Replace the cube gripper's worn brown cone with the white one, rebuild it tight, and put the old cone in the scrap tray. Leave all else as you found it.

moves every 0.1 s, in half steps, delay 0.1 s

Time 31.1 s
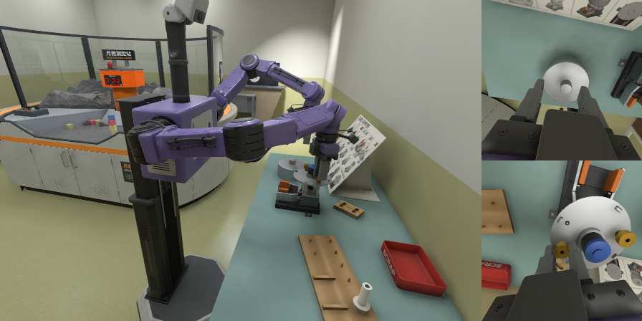C524 R568594427500600500473500596023e502545376 L575587504500600500476500403056e509508550

hold
hold
R498500499500500500500
R498500499500500500514
R498500499500500500505
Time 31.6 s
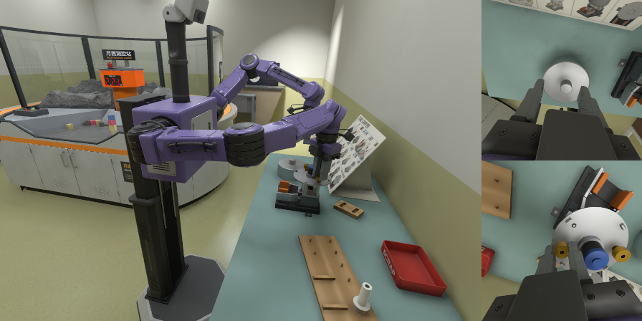C524 R568594427500600500455500589026e502547375 L575587504500600500476500403056e509508550

R500500500500508500500
R499500502500548500500
R499500502500592500500
R500498500500624500500e495466504
R500498500500634500500
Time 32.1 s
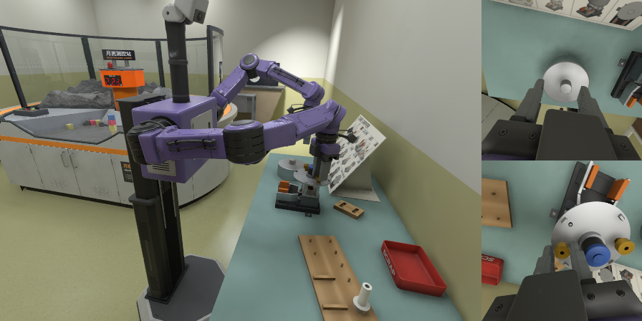C524 R568594427500600500479500598028e502544376 L575587504500600500476500403056e509508549

R500498500500636500500e496466509
R500500500500636500500
R500500500500636500500
R500500500500636500500e492464512
R500498500500636500500
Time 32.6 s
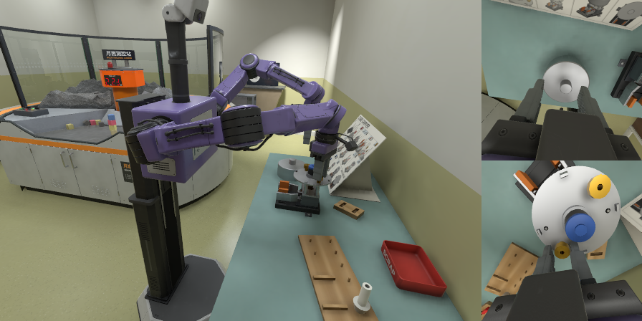C524 R568594427500600500575500566028e501536378 L575587504500600500476500403056e509508550

R500500500500636500500
R500498500500636500500e490466518
R500500500500634500500
R498500499500634500500
R500500500500636500500e489466524
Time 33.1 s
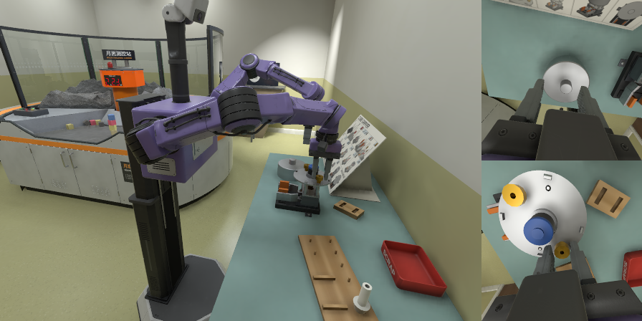C524 R568594427500600500594500465028e499528381 L575587504500600500476500403056e509508550

R500498500500636500500
R499498502500636500500
R500500500500636500500e489470531
R500500500500636500500
R500500500500634500500
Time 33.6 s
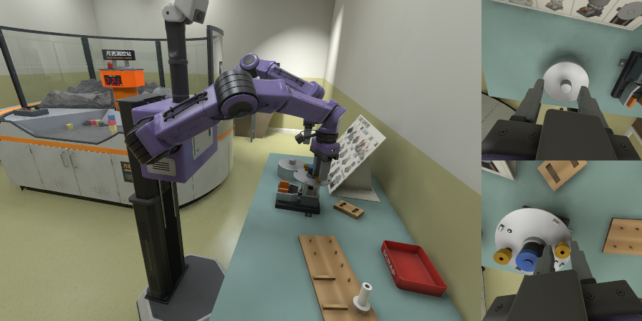C524 R568594427500600500514500401028e496520388 L575587504500600500476500403056e509508550

R498498499500634500500e488474535
R498500499500636500500
R500500500500628500500
R500500500500588500500
R500498500501542498472
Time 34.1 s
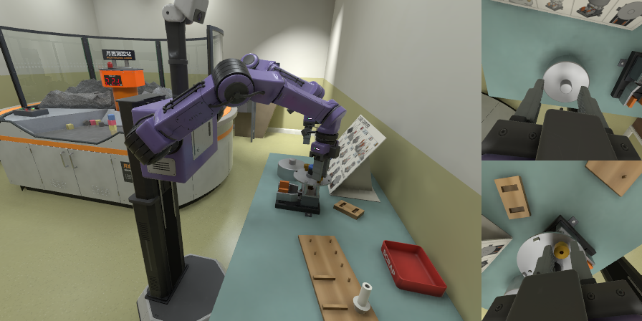C524 R568595427499600500421499439028e494514397 L575587504500600500476500403056e509508550

hold
hold
R500500500500500500500
R500500500500492500500
R500500500500452500500e505510479
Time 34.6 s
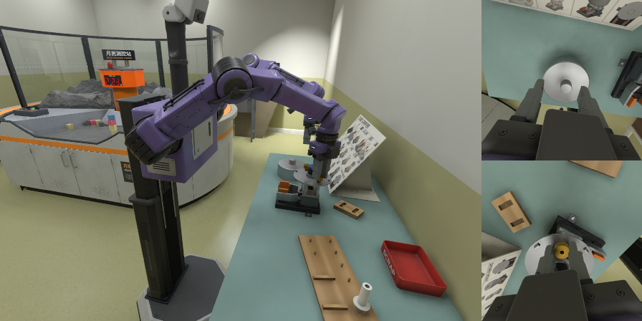C524 R568594427500600500411500455023e494513399 L575587504500600500476500403056e509508550

R500500500500406500500
R500500500500374500500
R500500500500364500500e512524457
R500500500500362500500
R500500500500362500500
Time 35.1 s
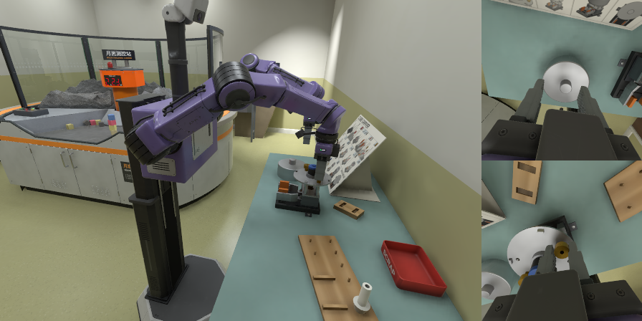C524 R568594427500600500470500405023e495517392 L575587504500600500476500403056e509508550

R500500500500362500500e511532462
R500500500500362500500
R500500500500362500500
R500500500500362500500e512538472
R500500500500362500500
